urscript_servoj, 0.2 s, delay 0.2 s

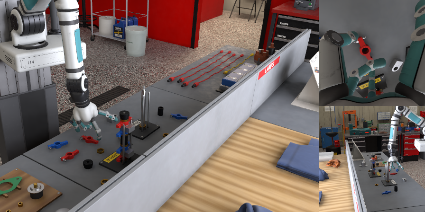R joints -3 44 130 54 19 -86, 394 79 871, -9 26 -96, 81 58 8, 139, tips 0 -59 147, 108 -35 132, 67 92 131, -35 48 147, 20 6 115. Torso joints 812. Camera 1576 -612 1670, -66 60 -44, 65 75 5
servoj([-0.0505, 0.7593, 2.2639, 0.9422, 0.3261, -1.5064])
rq_move(31)
set_thumb([0.000, -0.059, 0.147])
set_index([0.108, -0.035, 0.132])
set_middle([0.067, 0.092, 0.131])
set_ring([-0.035, 0.048, 0.147])
set_little([0.020, 0.006, 0.115])
set_torso([0.812])

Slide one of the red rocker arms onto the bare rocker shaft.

servoj([-0.0550, 0.7693, 2.2606, 0.9614, 0.3219, -1.5219])
set_middle([0.067, 0.092, 0.132])
set_little([0.021, 0.007, 0.105])
